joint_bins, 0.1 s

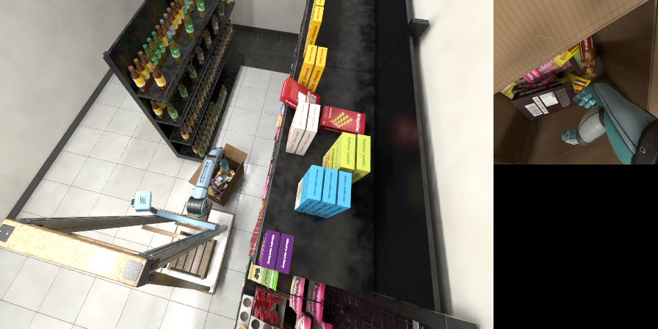R joints -5 101 3 45 -18 66 16, 772 -38 285, -90 -21 -38, 42 -20 -88, 64, tips 15 7 124, 21 87 126, 4 86 126, -13 87 121, -27 89 109. Torso joints 415. Camera 46 -499 2352, 38 10 -92, 24 -97 -1

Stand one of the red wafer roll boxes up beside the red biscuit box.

127 115 124 146 127 121 134 171 128 128 128 128 128 128 128 128 128 128 128 128 128 128 128 128
